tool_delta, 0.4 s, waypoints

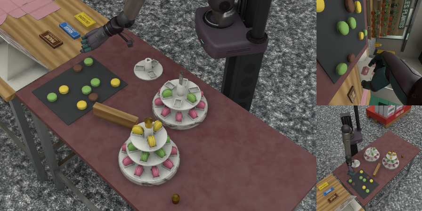R -317 1321 1501, -63 66 41, -56 -1 -83, 31, tips 15 15 125, 15 78 125, 6 44 74, -10 40 66, -22 39 60. Base. Camera 1439, 0 75 66, 100 -1 0

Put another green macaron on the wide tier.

R570492566498498496499t500500500i500500500m500500500r500500499l500500500 B500500500
